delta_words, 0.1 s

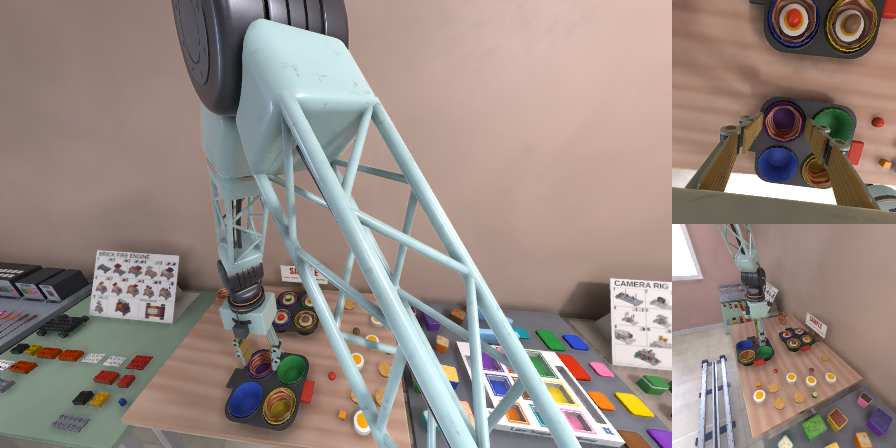R -233 679 445, 0 100 0, 99 0 -16, 83. Base. Camera 1597, 0 44 90, 100 0 0

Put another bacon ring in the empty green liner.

R right 0 tipaway 0
